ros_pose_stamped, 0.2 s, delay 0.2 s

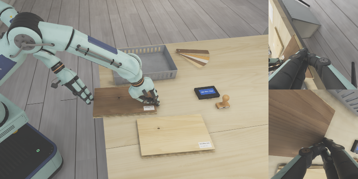R 553 -732 20, 32 -19 -93, 81 -46 37, 0, tips 0 26 171, 15 39 190, -15 30 192. L 400 -444 11, 9 -64 -77, -11 76 -64, 0, tips 0 -21 173, 15 -27 191, -15 -22 191. Camera -46 -1057 777, 59 41 -70, 57 -82 1
right_pose: {position: {x: 0.5534, y: -0.7315, z: 0.0199}, orientation: {x: 0.849, y: 0.493, z: 0.090, w: 0.166}}
right_gripper: {position: 0.0000}
right_thumb: {thumb_x: 0.0000, thumb_y: 0.0264, thumb_z: 0.1715}
right_index: {index_x: 0.0152, index_y: 0.0390, index_z: 0.1901}
right_middle: {middle_x: -0.0152, middle_y: 0.0305, middle_z: 0.1917}
left_pose: {position: {x: 0.4005, y: -0.4444, z: 0.0108}, orientation: {x: -0.065, y: 0.938, z: -0.340, w: 0.023}}
left_gripper: {position: 0.0000}
left_thumb: {thumb_x: 0.0000, thumb_y: -0.0210, thumb_z: 0.1726}
left_index: {index_x: 0.0152, index_y: -0.0267, index_z: 0.1914}
left_middle: {middle_x: -0.0152, middle_y: -0.0219, middle_z: 0.1911}

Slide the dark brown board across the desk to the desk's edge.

right_pose: {position: {x: 0.5481, y: -0.7288, z: 0.0165}, orientation: {x: 0.758, y: 0.624, z: 0.121, w: 0.143}}
right_thumb: {thumb_x: 0.0000, thumb_y: 0.0397, thumb_z: 0.1603}
right_index: {index_x: 0.0152, index_y: -0.0129, index_z: 0.1792}
right_middle: {middle_x: -0.0152, middle_y: 0.0240, middle_z: 0.1916}
left_pose: {position: {x: 0.3993, y: -0.4426, z: 0.0102}, orientation: {x: -0.126, y: 0.931, z: -0.338, w: 0.046}}
left_thumb: {thumb_x: 0.0000, thumb_y: -0.0426, thumb_z: 0.1543}
left_index: {index_x: 0.0152, index_y: -0.0190, index_z: 0.1903}
left_middle: {middle_x: -0.0152, middle_y: -0.0146, middle_z: 0.1900}
